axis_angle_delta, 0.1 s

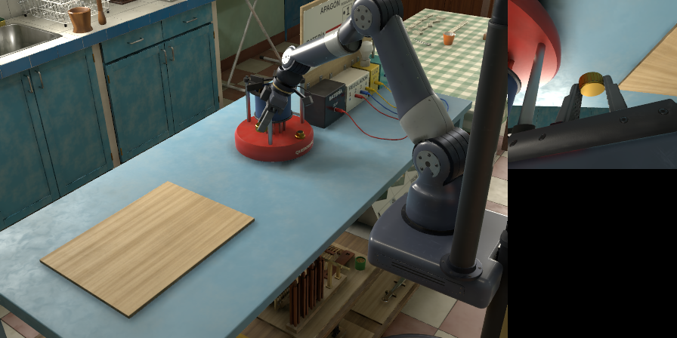R 634 -67 167, 37 28 -88, -59 81 1, 35. Base. Camera -326 1210 970, 53 -68 -51, -80 -60 -4

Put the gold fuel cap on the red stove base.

position: -3.2 -5.1 -0.3; rotation: 0.00 0.02 1.00 3.5; gripper: 0.1
base: 0.0 0.0 0.0
